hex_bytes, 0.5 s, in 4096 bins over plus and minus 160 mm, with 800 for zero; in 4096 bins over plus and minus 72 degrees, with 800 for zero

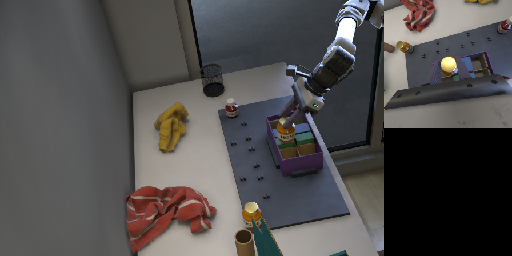R 123 918 1039, -65 76 -5, -8 -1 100, 36. Base. Camera 1094, -11 65 75, 99 16 0

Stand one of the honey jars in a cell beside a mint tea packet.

7A169C8578117F97E6B76800800800
